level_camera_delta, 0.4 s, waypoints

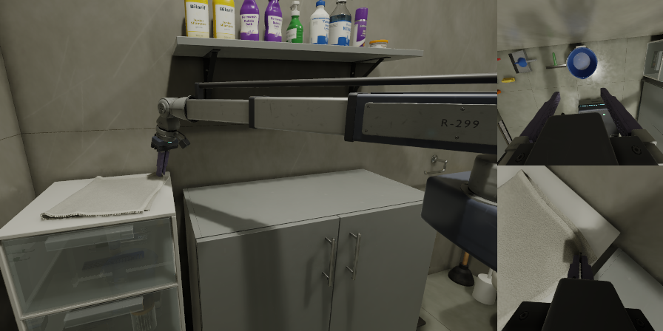R -309 271 888, -28 94 20, 58 0 81, 3. L -184 284 -182, 0 100 0, -31 0 95, 80. Camera 1182, 0 27 96, 100 0 0

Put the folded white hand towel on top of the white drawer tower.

R495476489508499526497 L500500500
